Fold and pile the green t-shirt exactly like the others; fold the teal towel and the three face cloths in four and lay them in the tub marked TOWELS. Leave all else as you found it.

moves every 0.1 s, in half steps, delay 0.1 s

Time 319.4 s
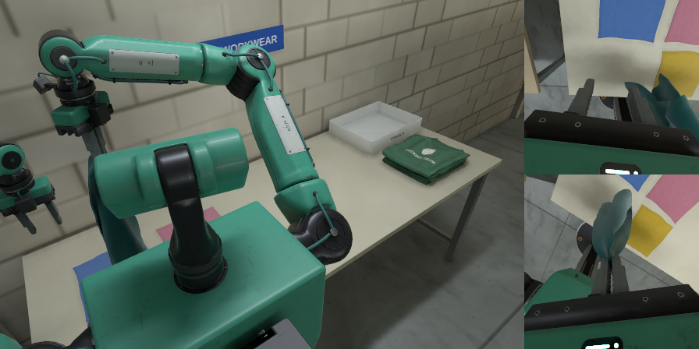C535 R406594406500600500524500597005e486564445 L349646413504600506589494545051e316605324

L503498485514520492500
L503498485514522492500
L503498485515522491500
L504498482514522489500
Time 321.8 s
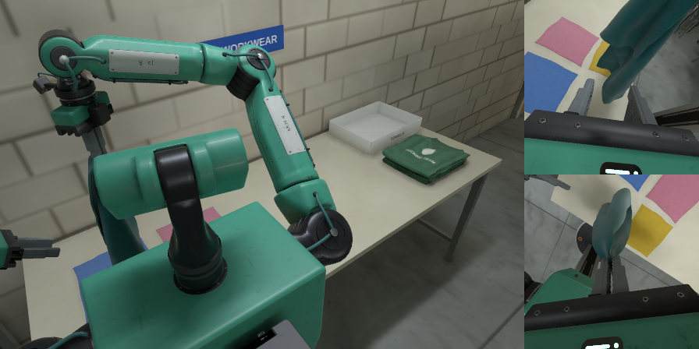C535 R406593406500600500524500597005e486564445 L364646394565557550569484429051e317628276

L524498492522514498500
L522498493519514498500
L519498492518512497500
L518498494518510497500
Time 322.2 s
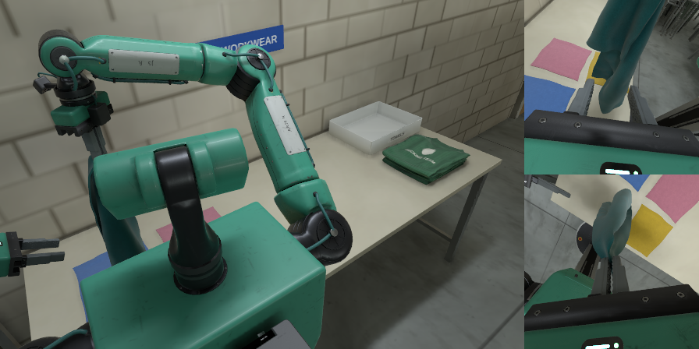C535 R406593406500600500524500597005e486564445 L369646393572548551561494421051e318629273

L516498495514508499500
L512498496507506499500
hold
hold
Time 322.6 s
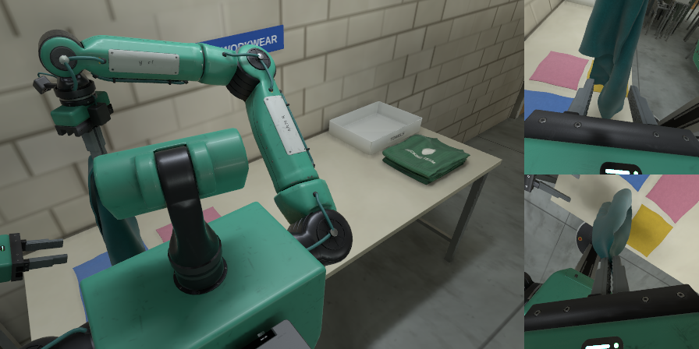C535 R406593406500600500524500597005e486564445 L371646392575542551556500417051e318630272

hold
hold
hold
hold
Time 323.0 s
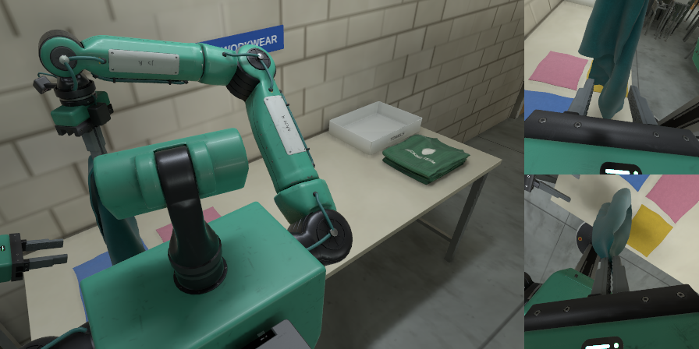C535 R406594406500600500524500597005e486564445 L371646392575542551556500417051e318630272

hold
hold
L511500504503500498494
L519500508505500496500
L523502510504500495494
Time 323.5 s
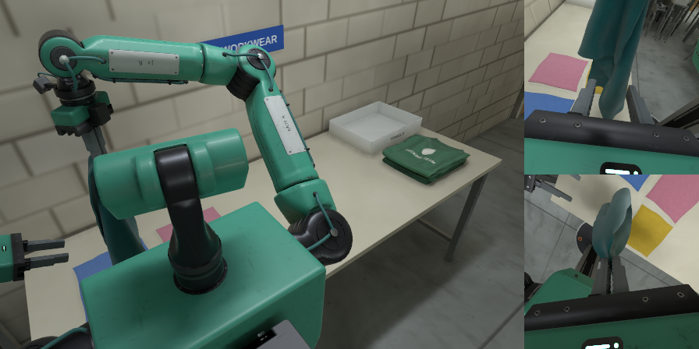C535 R406593406500600500524500597005e486564445 L372647393576541551556500417045e318630272

L524502512505500494500
L529504515505500494494
L531504517507500492500
L533504517505500491494e493504523
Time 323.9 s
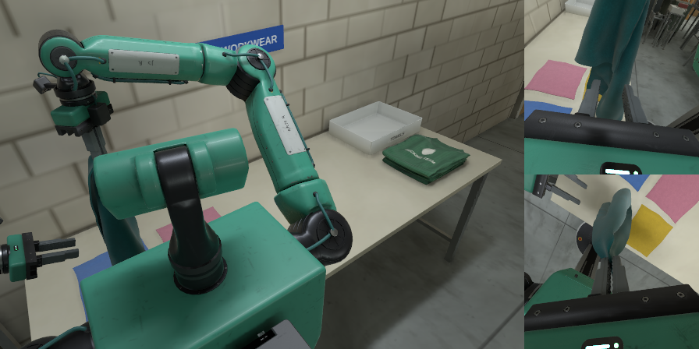C535 R406593406500600500524500597005e486564445 L377648396577535553556500417033e317632275

L533504517505500491500
L535504519505500494497
L538506519504500495500
L539504521504500495500
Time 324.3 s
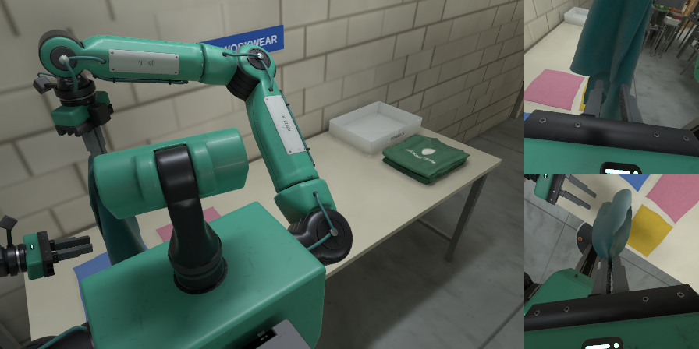C535 R406593406500600500524500597005e486564445 L383649400579528554556500417024e316633279

L536504520
L535504519
L533504517
L529502515
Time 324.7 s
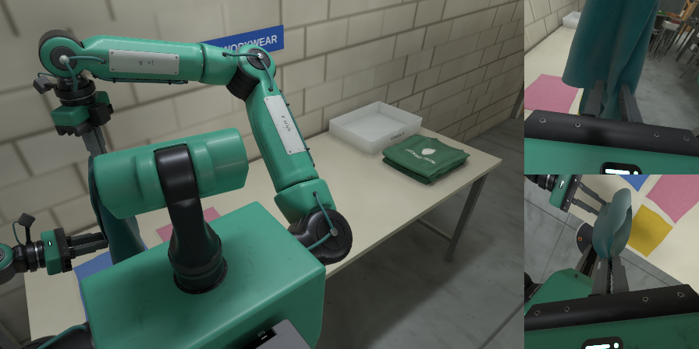C535 R406594406500600500524500597005e486564445 L391650404580526554556500417024e314636286

L524500512
L516500508
hold
hold
